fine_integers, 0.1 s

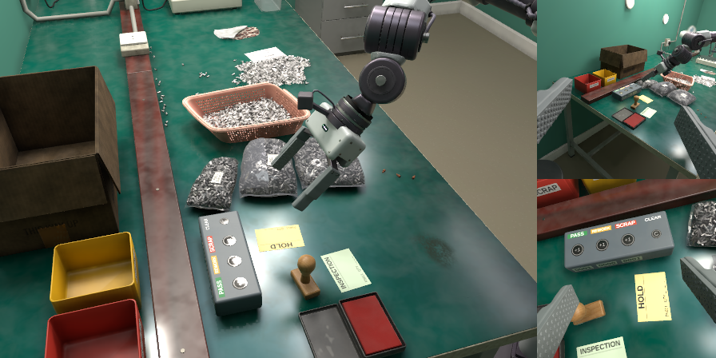R 300 -635 163, 49 -46 -75, -68 -73 0, 103. L 524 50 413, -10 -99 -7, -98 11 -15, 104. Camera 868 -361 692, -67 -37 -64, -49 87 0
29975,-63465,16307,25215,-9986,9638,10343,52430,4976,41300,10949,-14205,12079,10400

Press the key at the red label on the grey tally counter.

done
